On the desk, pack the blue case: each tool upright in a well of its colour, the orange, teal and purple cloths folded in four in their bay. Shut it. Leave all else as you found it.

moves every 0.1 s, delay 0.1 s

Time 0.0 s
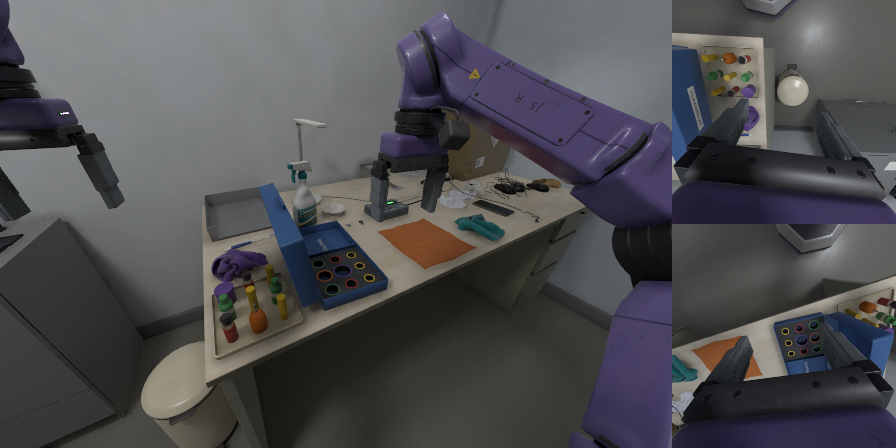C530 R531547340500600500406500466094e589533294 L410536321500600500406500466094e428524251 E480529

hold
E490504
E466515
E433530
E401545
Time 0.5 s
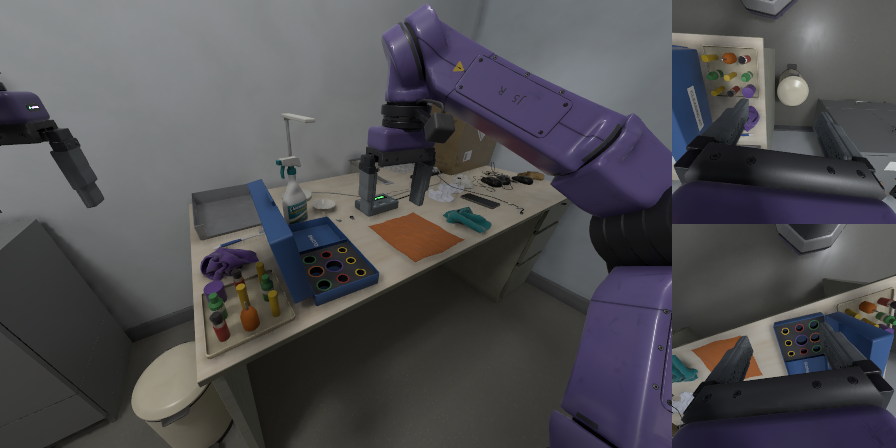C532 R523547342500600500409500459094e584532301 L403536314500600500409500459094e427523246 E476531

E378556
E369559
E377556
E400545
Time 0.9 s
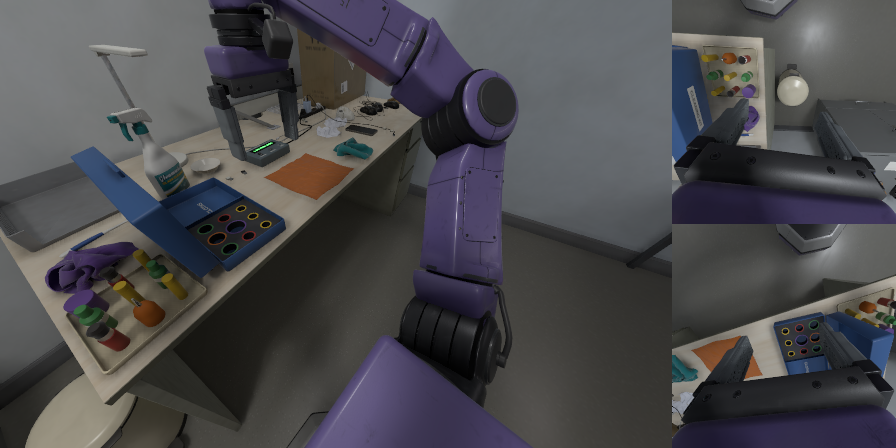C545 R465542340500600500440500420094e538527334 L374531257500600500440500420094e428518209 E447544

E435529
hold
hold
hold
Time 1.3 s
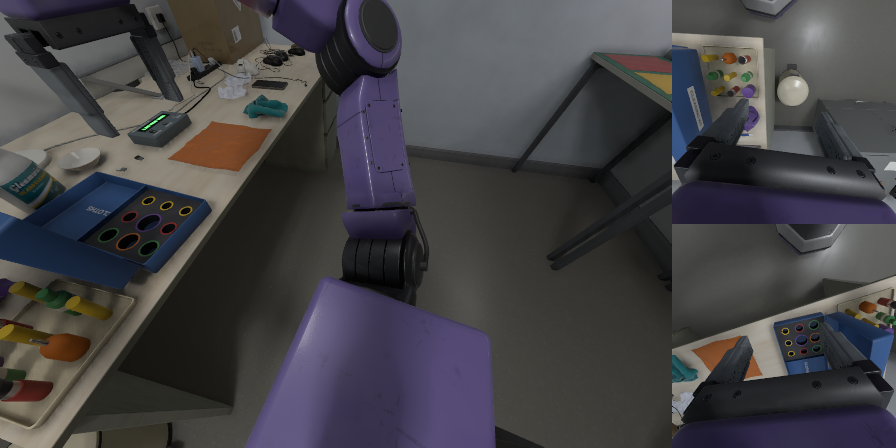C552 R436539327500600500465500406094e508525341 L371528222500600500465500406094e436516191 E430552

hold
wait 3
R500497500 L500497500e500498500
R500492500e500492500 L500492500e500492500
R500485500e500485500 L500485500e500485500
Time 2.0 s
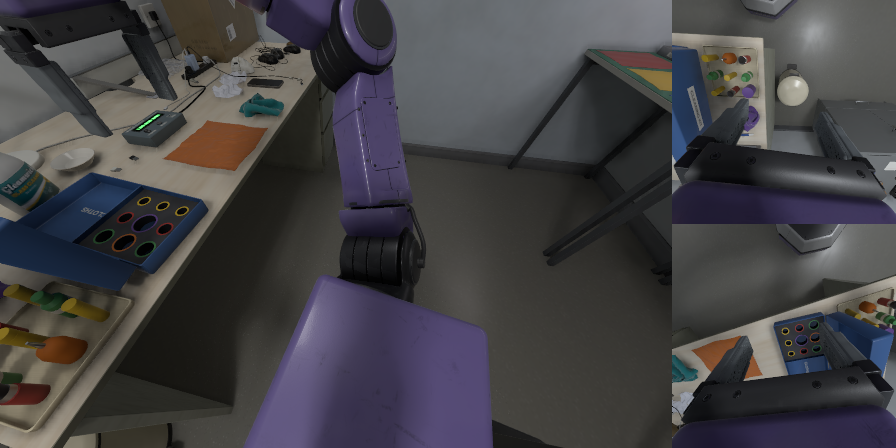C553 R435539326500600500466500406094e507525341 L371528221500600500466500406094e437516190 E430552

R500477500e500478499 L500477500e499479501
R500470500e500472497 L500470500e497477504
R500467500e500469496 L500467500e496477505
R500468500e500470497 L500468500e497476504
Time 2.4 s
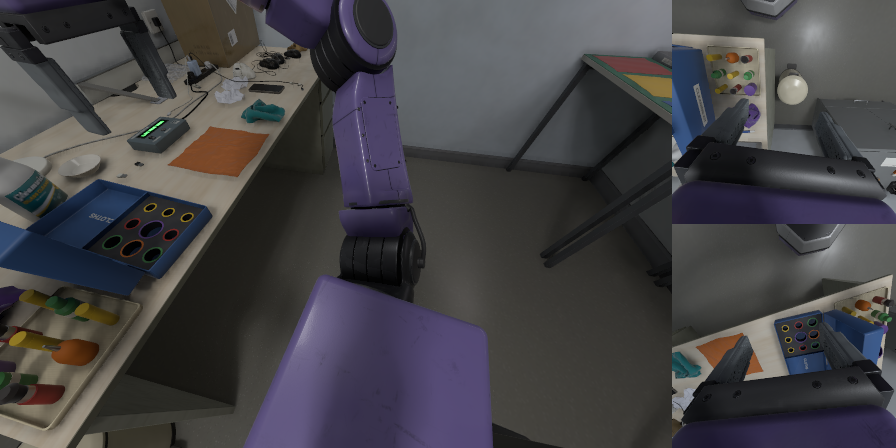C553 R435538326500600500465500406094e507525341 L371527221500600500466500406094e436517191 E430552

R500471499e500471499 L500470500e498474502
R501472499e500472500 L500472500e499473501
R501472500e500472500 L500472500e499473501
R500472500e500472500 L500472500e499473501
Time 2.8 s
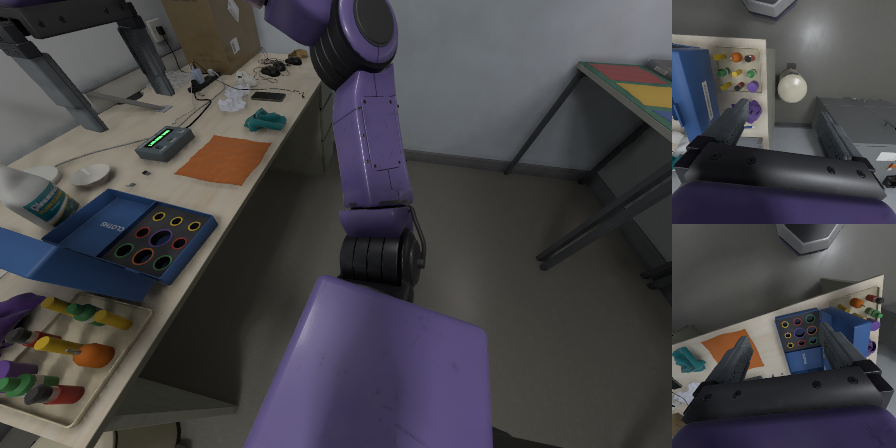C553 R435538326500600500466500406094e507525340 L371527221500600500466500406094e436518192 E430552

R500472500e500472500 L500472500e500473500
R500473500e500473500 L500473500e500472500
R500474500e500474501 L500474500e500472499
R500474500e500474501 L500473500e500473499
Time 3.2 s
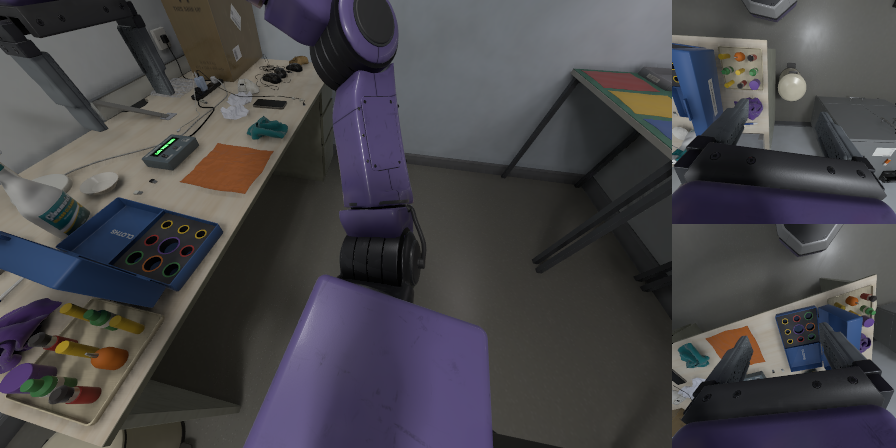C553 R435537326500600500466500406094e507525340 L371527221500600500466500406094e436518192 E430552

R500473500e500473501 L500473500e500473500
R500473500e500473500 L500473500e500472500
R500474500e500474502 L500475499e502471498
R500479500e500477505 L500479500e505468494
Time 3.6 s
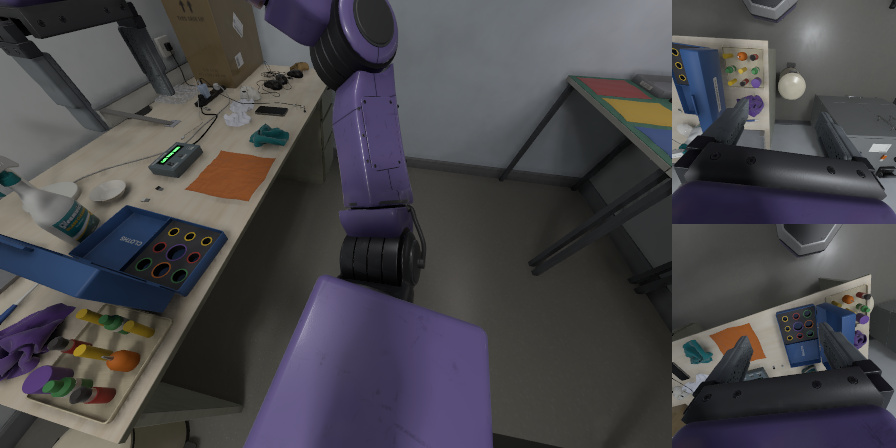C553 R435538326500600500466500406094e507525340 L371527221500600500466500406094e436518192 E430552

R500486500e500484505 L500486500e504476495
hold
R500498500 L500497500
hold
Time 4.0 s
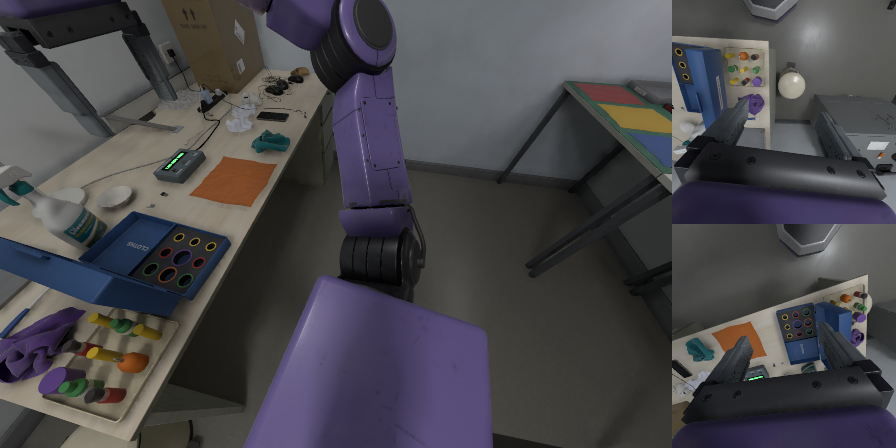C553 R435539326500600500466500406094e507525341 L371528221500600500466500406094e437516190 E430552

hold
hold
hold
B500500495
B500500487
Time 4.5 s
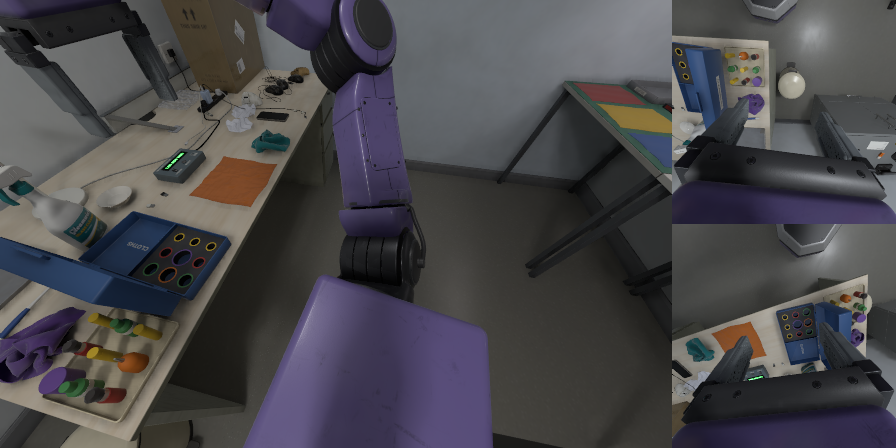C553 R435539326500600500466500406094e507525342 L371528221500600500466500406094e437516190 E430552

B500500477
L501500502 B500500469
B500500460
R502500501 B500500452
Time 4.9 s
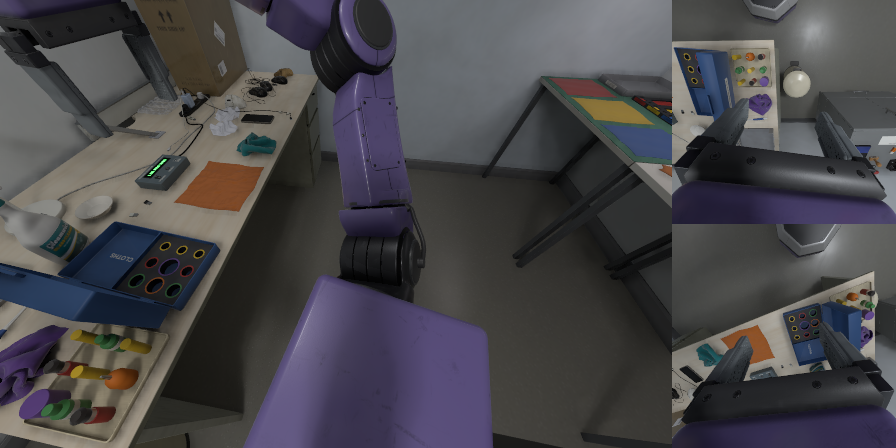C553 R435539326500600500466500406094e505525341 L371528221500600500466500406094e437516189 E430552

B500500444
L500499501 B500500438
R501499501 B500500433
B500500428
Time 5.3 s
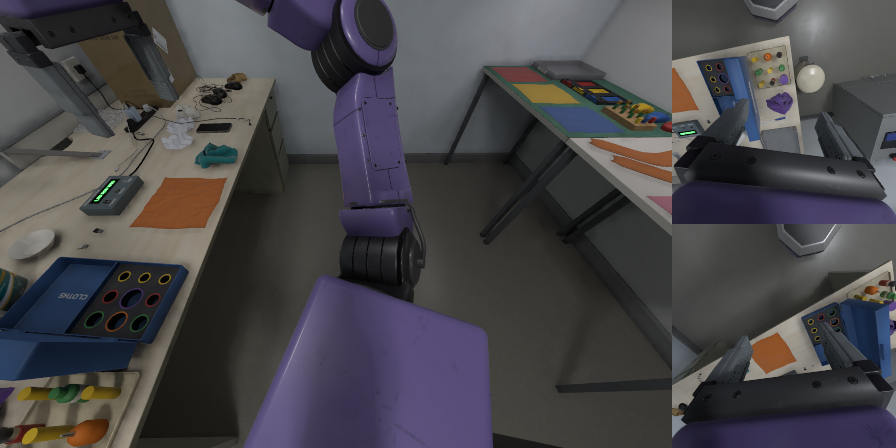C553 R435539326500600500466500406094e504525342 L371528221500600500466500406094e438516188 E430552

L501499501 B500500424
B500500421
B500500419
R501500500 B500500417
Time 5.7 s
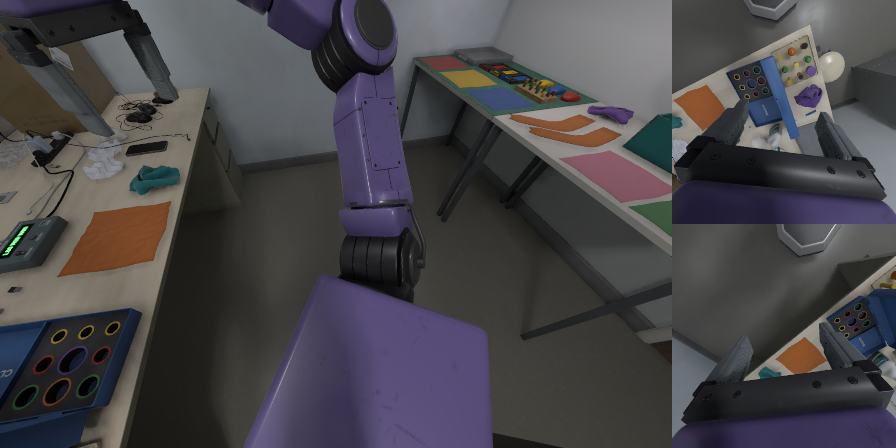C553 R435539326500600500466500406094e504525341 L371528221500600500466500406094e438516188 E430552

L500500500 B500500418
B500500419
B500500422
B500500425
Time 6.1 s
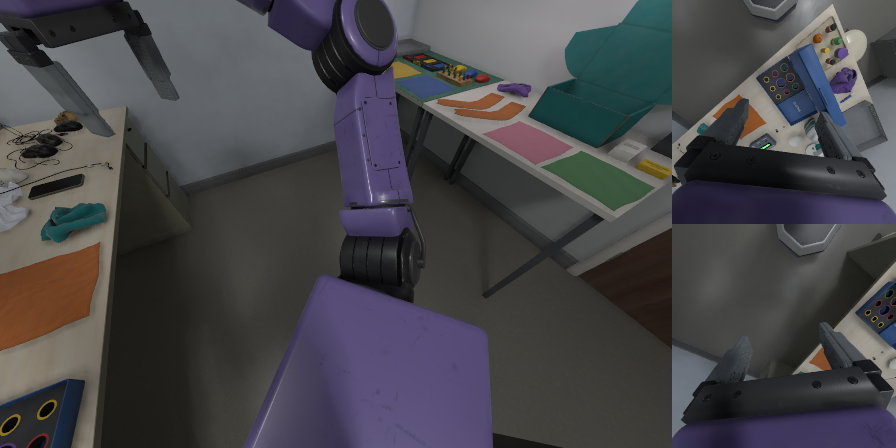C553 R435539326500600500466500406094e504525341 L371528221500600500466500406094e438516188 E430552

B500500429
B500500434
B500500441
B500500448
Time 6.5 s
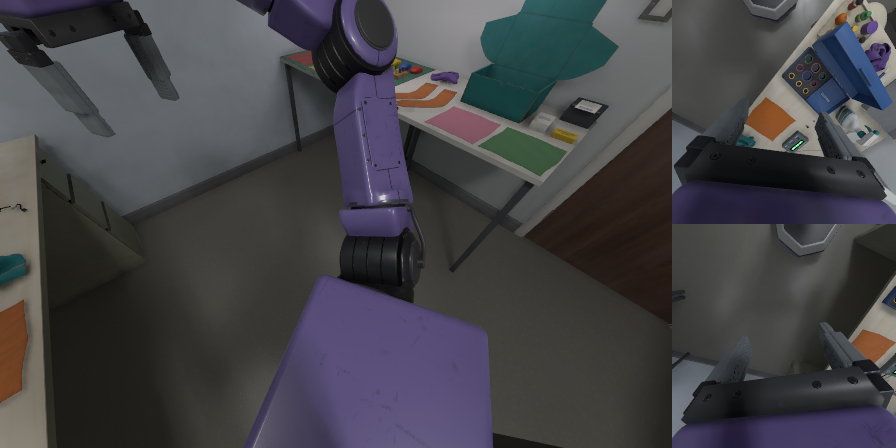C553 R435539326500600500466500406094e505525341 L371528221500600500466500406094e437516189 E430552

L500500498 B500500456
R499499499 B500500464
B500500473
R499500498 L500500498 B500500481
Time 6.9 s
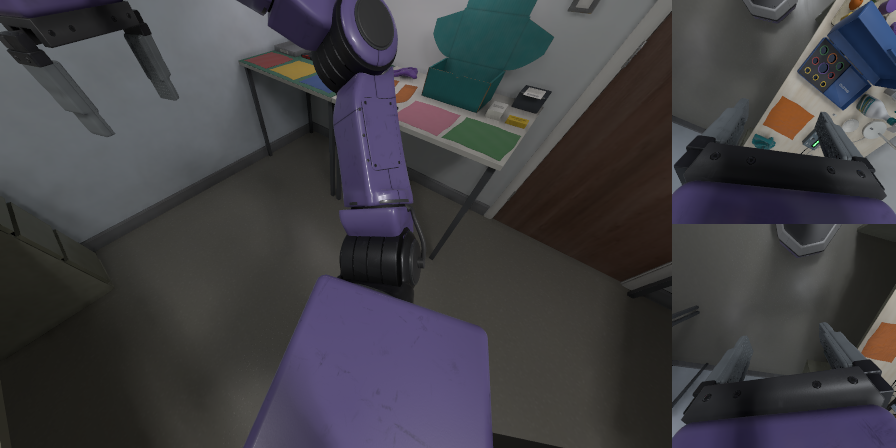C553 R435539326500600500466500406094e506525341 L371528221500600500466500406094e437516190 E430552

B500500490
R499500498 L500500498 B502500497
B508500501
B517500501
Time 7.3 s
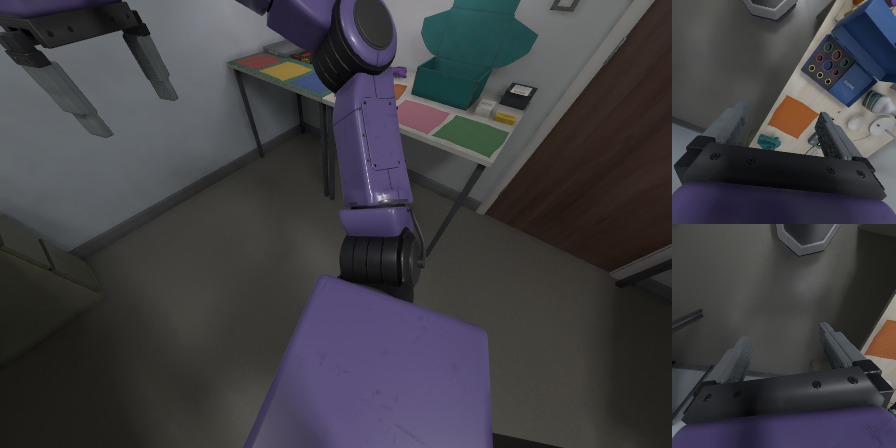C553 R435539326500600500466500406094e507525341 L371528221500600500466500406094e437516190 E430552

B526500501
B535500500
B542500500
B549500500
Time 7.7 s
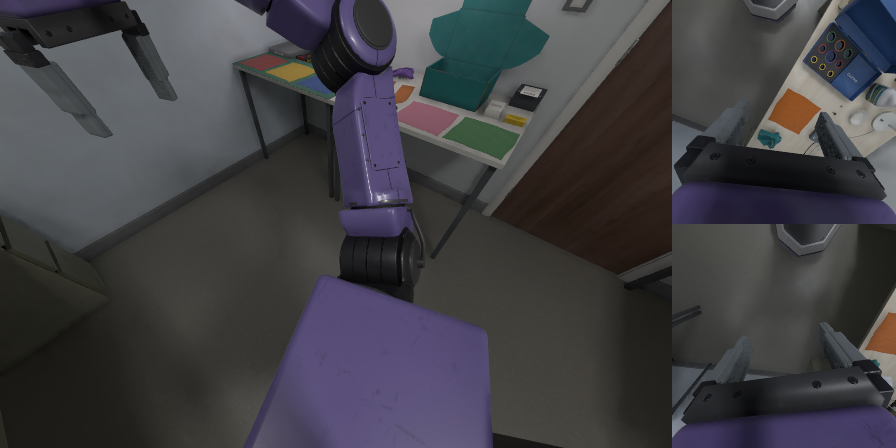C553 R435539326499600500466500406094e509525341 L371528221500600500466500406094e439516189 E430552

B555500500
B560500500
B564500500
B567500500
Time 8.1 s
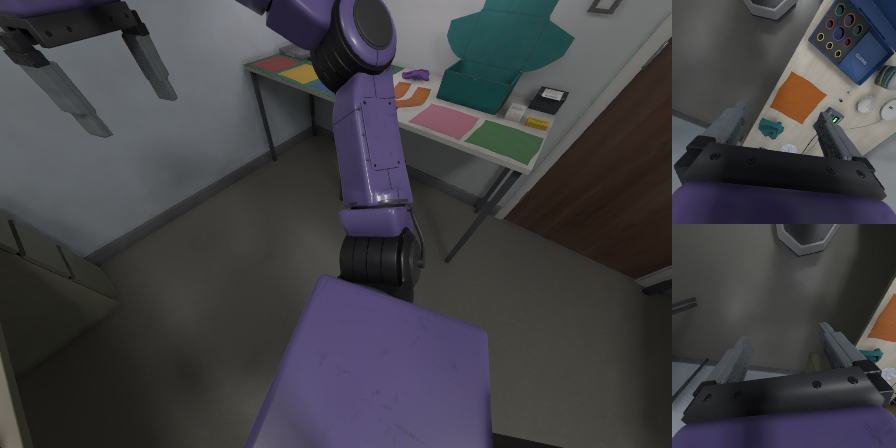C553 R435539326500600500466500406094e510525340 L371528221500600500466500406094e440516189 E430552

B569500500
B570500500
B571500500
B570500500
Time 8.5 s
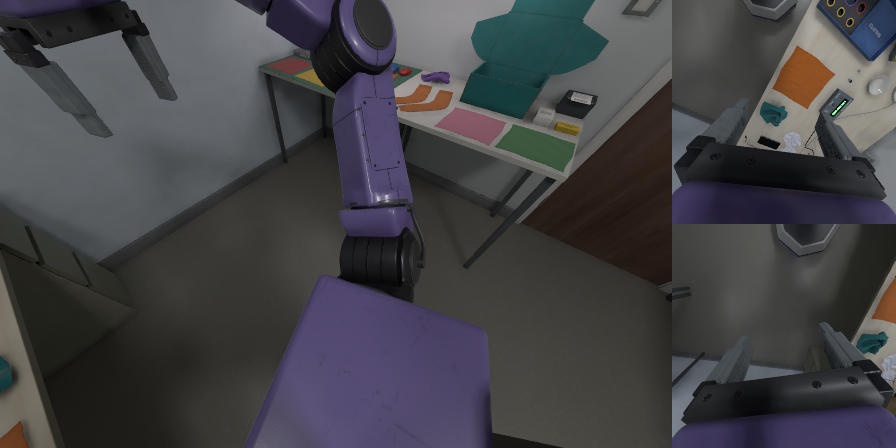C553 R435539326500600500466500406094e510525340 L371528221500600500466500406094e440516189 E430552

B567500500
B564500500
B560500500
B555500500
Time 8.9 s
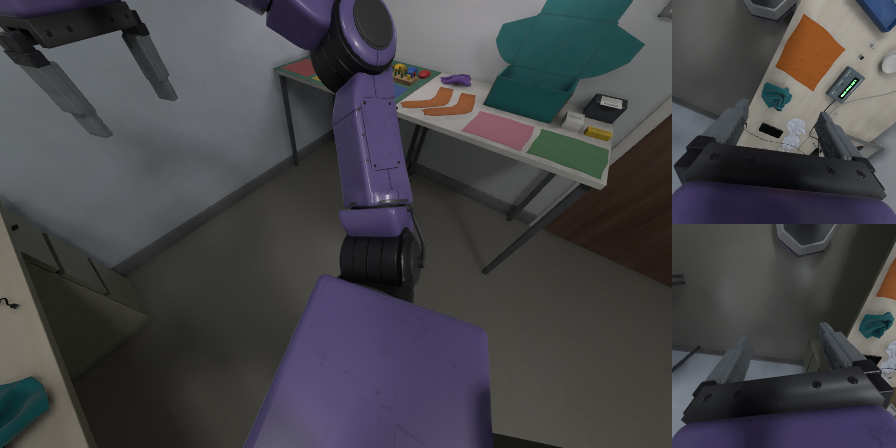C553 R435539326500600500466500406094e510525340 L371528221500600500466500406094e440516189 E430552

B548500500
B541500500
B534500500
B526500500
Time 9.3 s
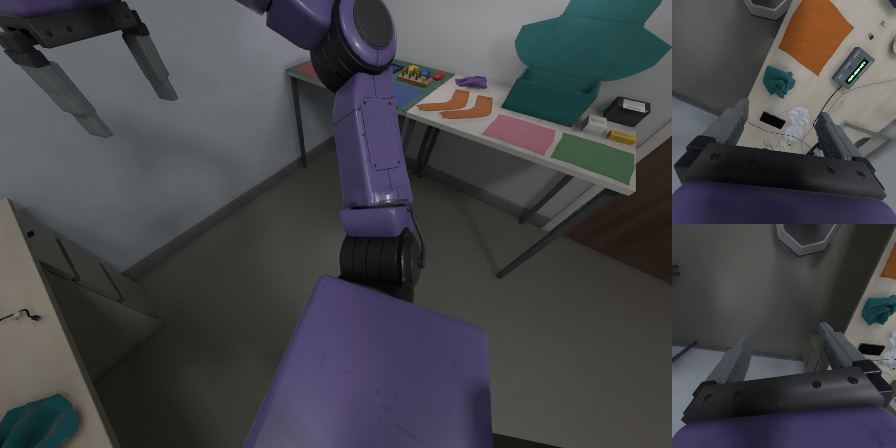C553 R435539326500600500466500406094e509525340 L371529221500600500466500406094e439516189 E430552

B518500500
B509500500
B502500503
B499500509
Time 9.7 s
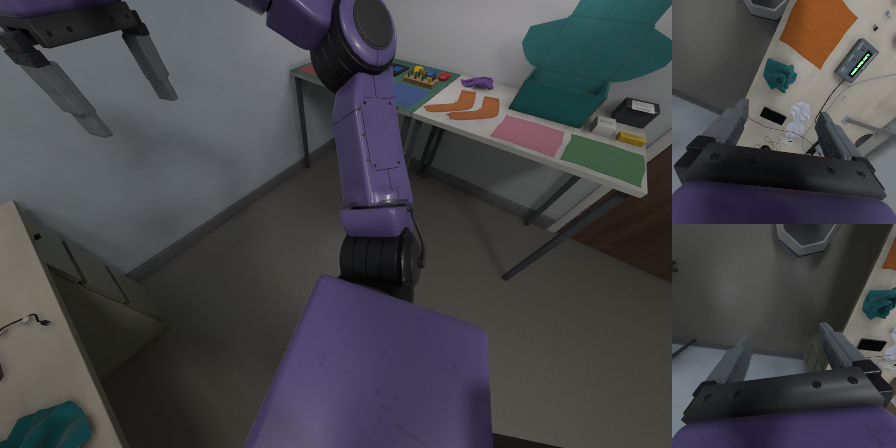C553 R435539326500600500466500406094e508525341 L371529221500600500466500406094e438516190 E430552

B500500518
B500500526
L497501499 B500500535
R498500499 B500500543
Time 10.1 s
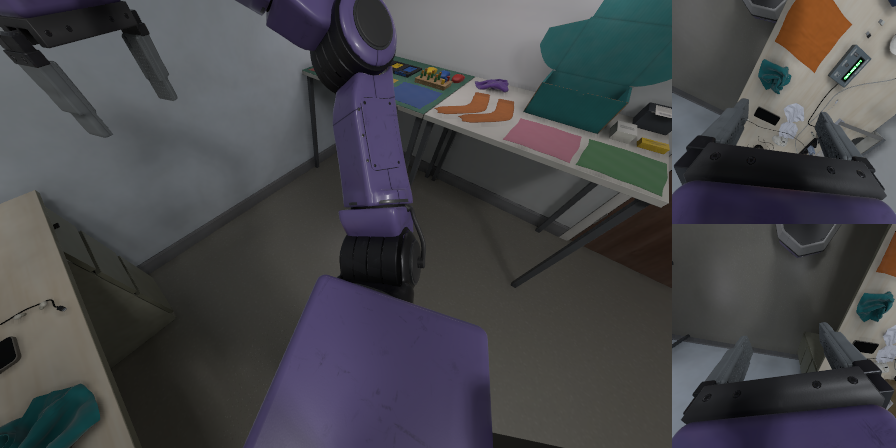C553 R435539326500600500466500406094e508525341 L371528221500600500466500406094e436516191 E430552

L501499498 B500500550
B500500556
L500500498 B500500562
R499500499 B500500568
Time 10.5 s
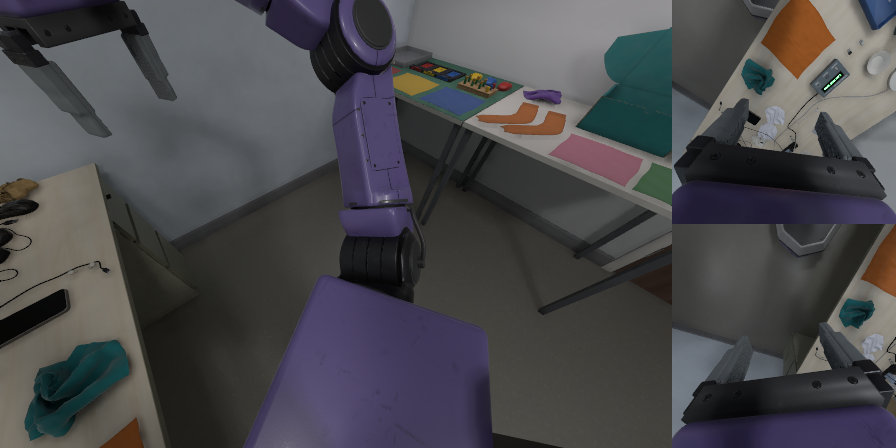C553 R435539326500600500466500406094e509525341 L371528221500600500466500406094e436516192 E430552

B500500573
B500500577
B500500580
L501499499 B500500582
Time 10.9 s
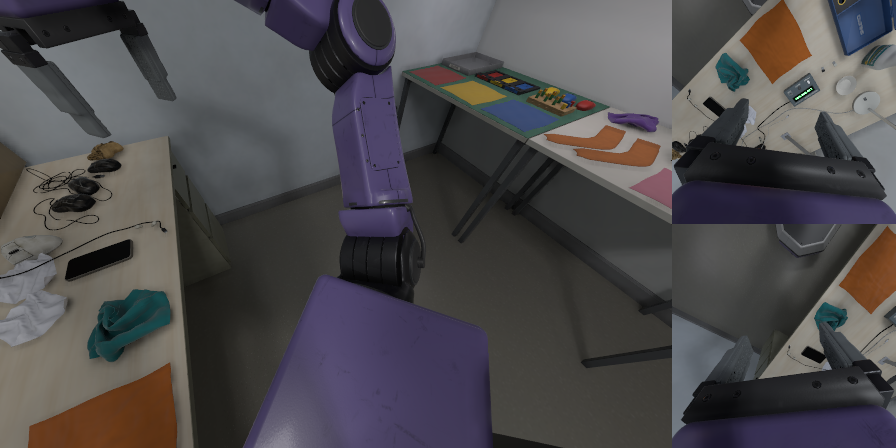C553 R435539326500600500466500406094e510525341 L371528220500600500466500406094e436516192 E430552

R500500500 B500500583
B500500583
B500500582
B500500580
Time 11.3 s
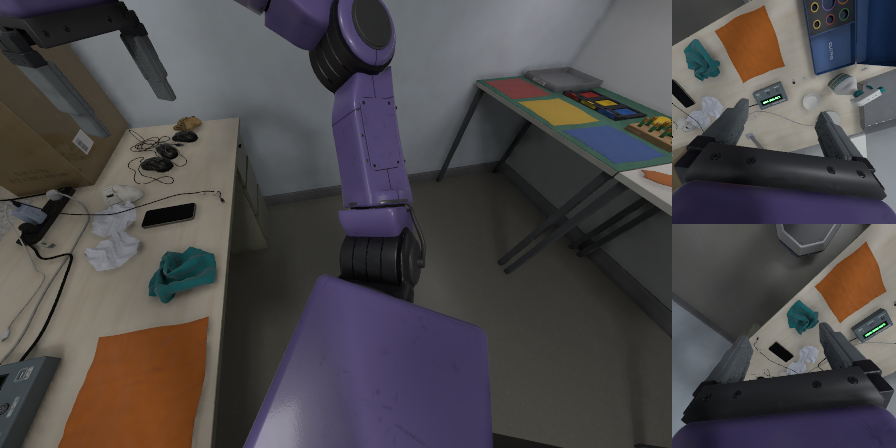C553 R435539326500600500466500406094e510525341 L371528220500600500466500406094e436516192 E430552

B500500578
B500500575
B500500570
B500500565
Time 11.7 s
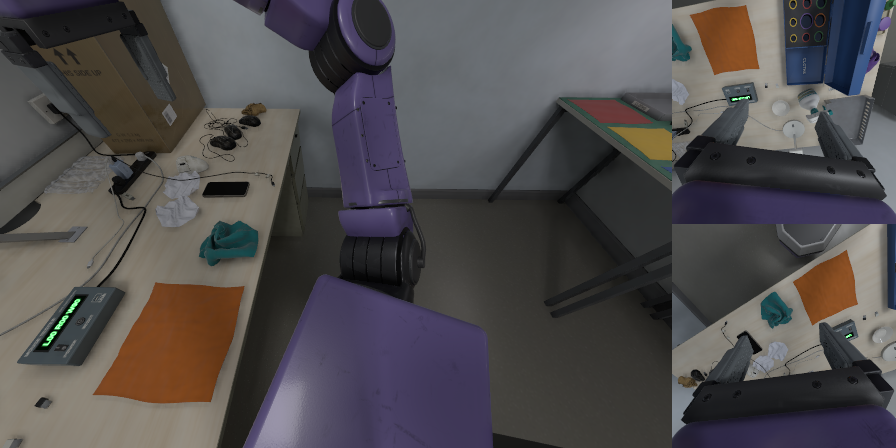C553 R435539326500600500466500406094e510525341 L371528220500600500466500406094e436516192 E430552

B500500559
B500500552
B500500545
R501500501 L501500501 B500500537
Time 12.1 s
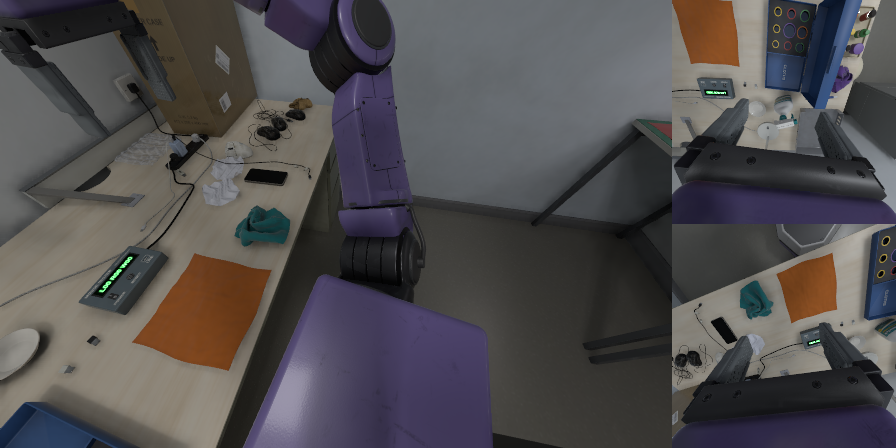C553 R435539326500600500466500406094e509525341 L371528220500600500466500406094e437516191 E430552

B500500529
R502500501 L500500502 B500500521
B500500513
L500500502
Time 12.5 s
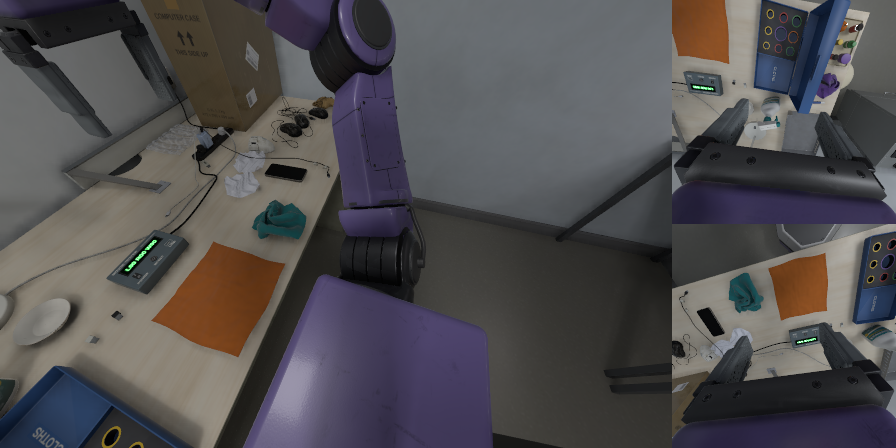C553 R435539326500600500466500406094e507525341 L371528221500600500466500406094e437516190 E430552

R501500501
hold
hold
hold
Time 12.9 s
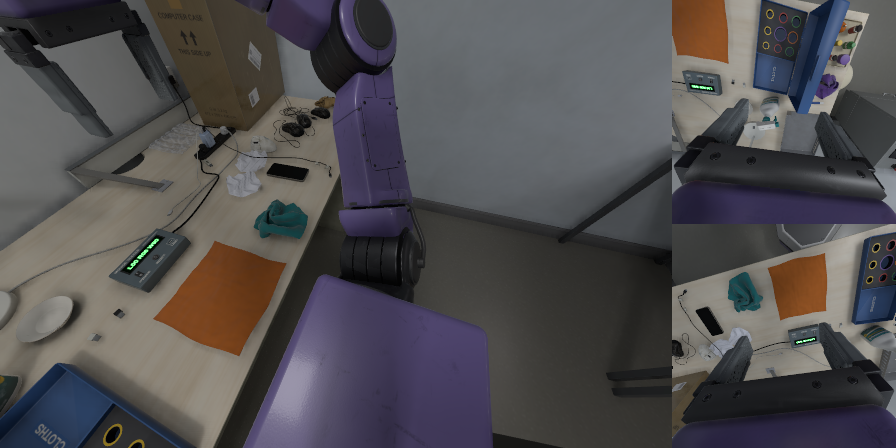C553 R435539326500600500466500406094e507525341 L371528221500600500466500406094e437516190 E430552

hold
E509501
E528503
E556506
E587509
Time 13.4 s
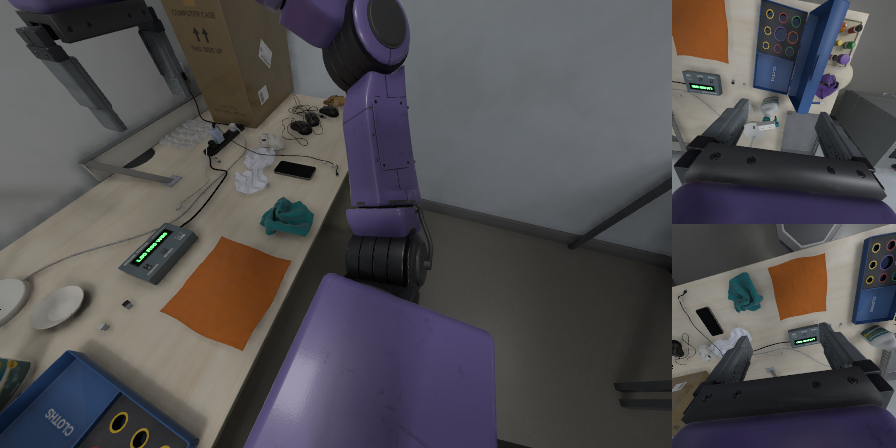C553 R441539330500600500460500408094e514525341 L371528229500600500460500408094e434516194 E434552

E615512
E638515
E654516
E662517
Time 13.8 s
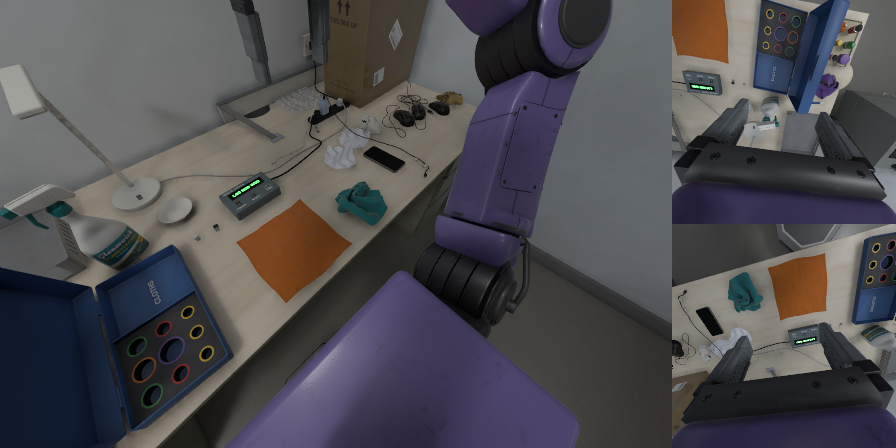C556 R495538347500600500421500439094e564524322 L385527292500600500421500439094e425515231 E462555

E663517
E656517
E641515
E619513
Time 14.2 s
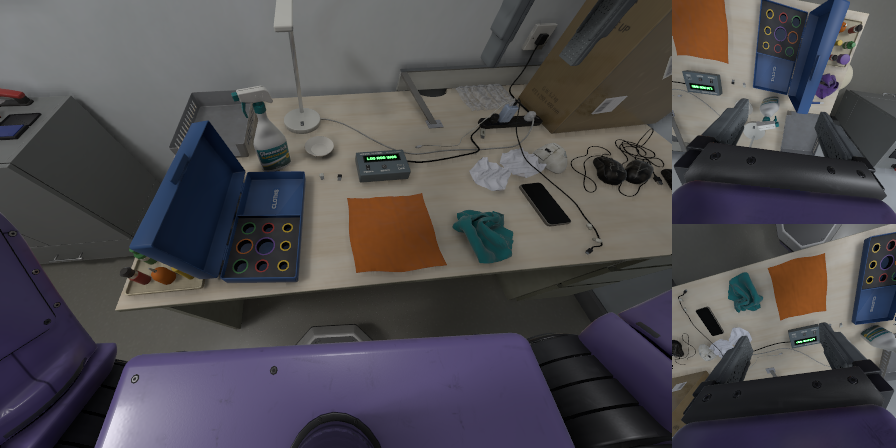C560 R570537325500600500400500503094e608522262 L450526353500600500400500503094e442514281 E502560

E591509
E558506
hold
hold
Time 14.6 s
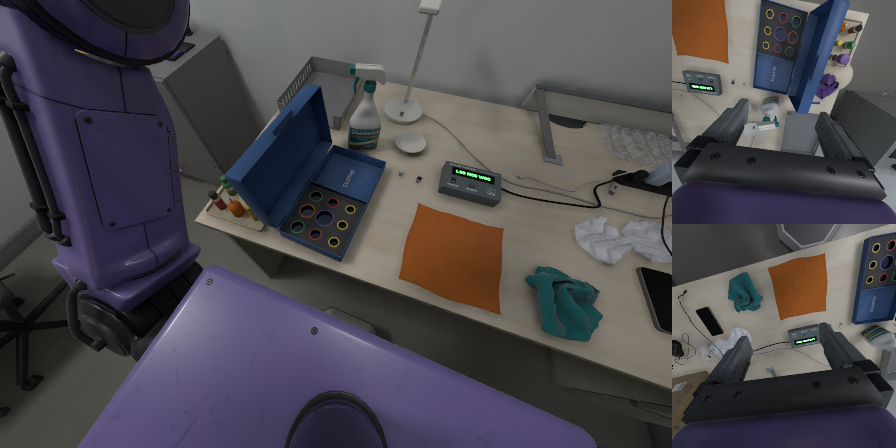C562 R600536293500600500408500540094e611522221 L499525364500600500408500540094e464513300 E524562

hold
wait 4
L499500500500501500500
L497502500500502500500
L492505500500506500500
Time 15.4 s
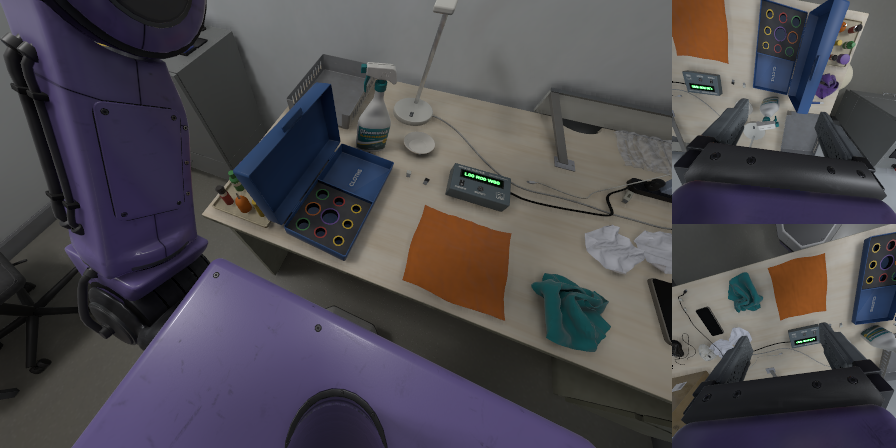C563 R601536291500600500409500542094e610522218 L502525364500600500410500543094e466513301 E525562

L487508500500510500495
L479512500500515500500
L474516500500519500497
L470519500500522500500
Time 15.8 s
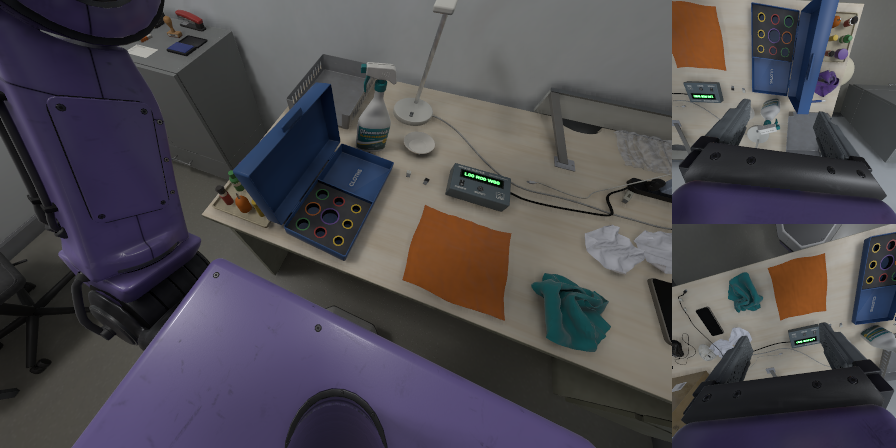C563 R601536291500600500409500542094e610522218 L497528364500600500415500553086e461510299 E525562

L469520500500524500497
L469520500500525500500
L469520500500525500497
L469520500500524500500
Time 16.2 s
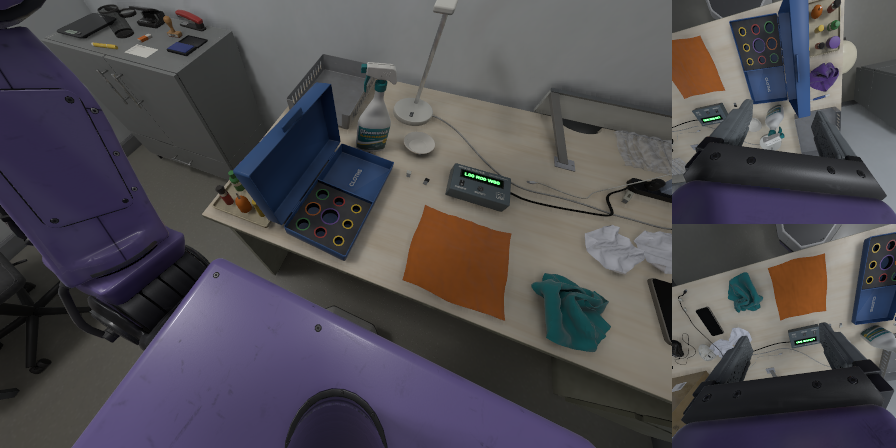C563 R601536291500600500409500542094e610522218 L487535364500600500433500574080e449507296 E525562

L469520500500524500497
L468520500500524500500
L468520500500525500497
L468521500500524500500e464509500
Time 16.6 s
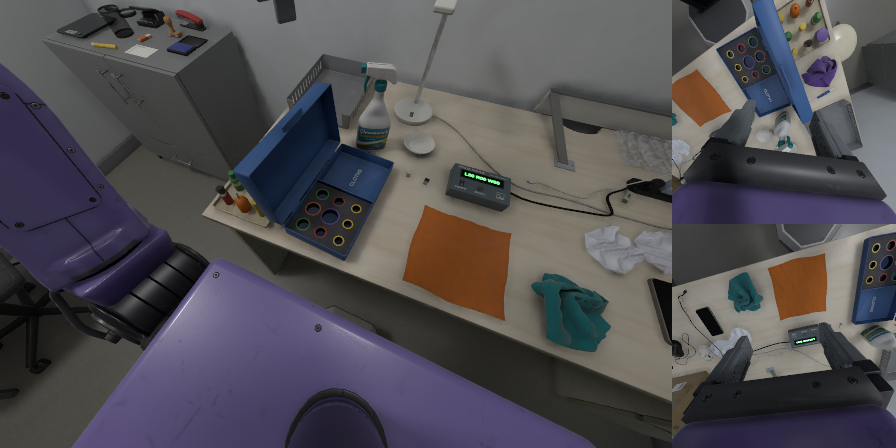C563 R601536291500600500409500542094e610522218 L477541364500600500455500589074e437507294 E525562

L469521500500524500497e457516507
L469520501500524500500e452523512
L469520501500524500497e452528515
L468520501500525500500e455531514
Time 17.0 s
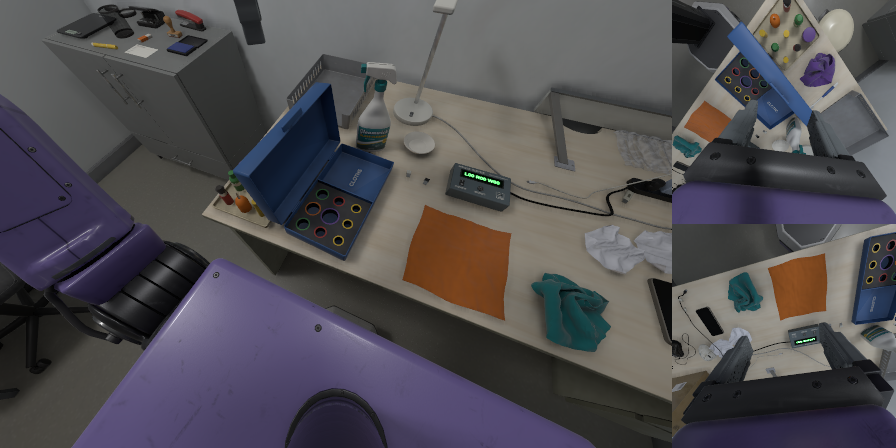C563 R601536291500600500409500542094e610522218 L467548364500600500481500598068e424512296 E525562

L468520501500524500497e459533512
L468520500500524501500e462533510
L469520500500524501497e465534509
L469521500500524501500e468534507
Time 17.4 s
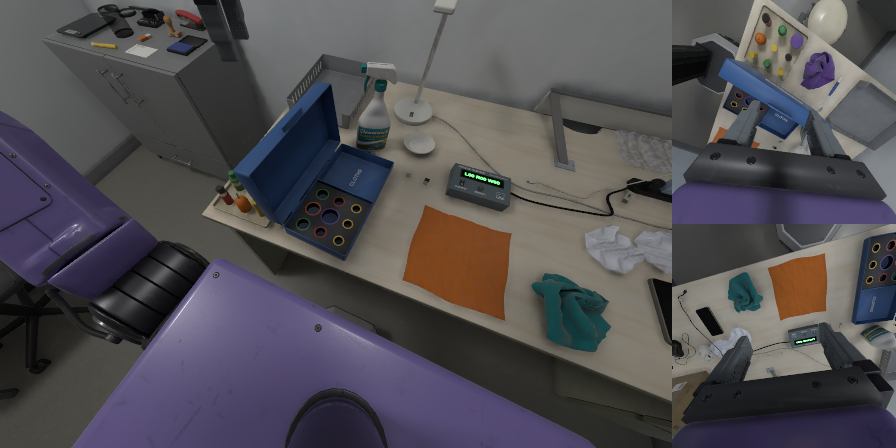C563 R601536291500600500409500543094e610522218 L456555365500600500509500600062e409522300 E525562

L470520501500523500500e471535506
L473518501500521500500e476531504
L478514500500517500500e482526503
L485509500500512500500e488517501
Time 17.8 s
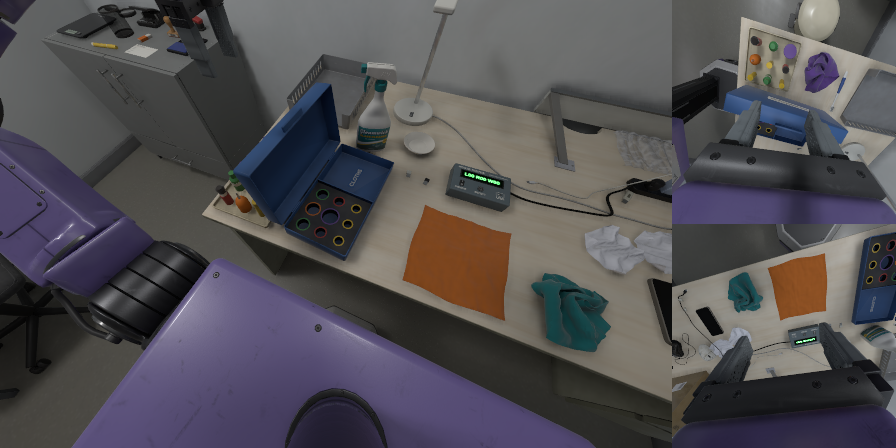C563 R601536291500600500409500542094e610522218 L447561365500600500534500594062e399533302 E525562

L491505500500507501497e494510501
L496502500e497504500
hold
hold
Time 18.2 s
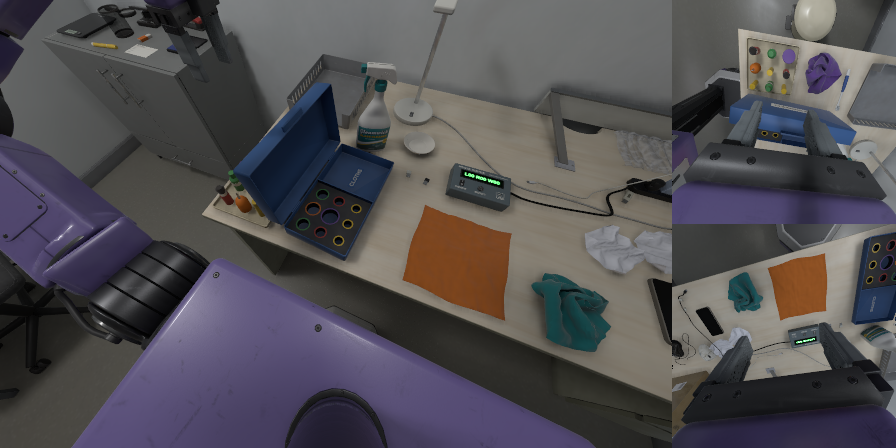C563 R601536291500600500409500543094e610522218 L444563365500600500542500591059e396538302 E525562

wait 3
L500501500500501500500
L499502499500502500500
L497506498500505500500
L495510496500509500500
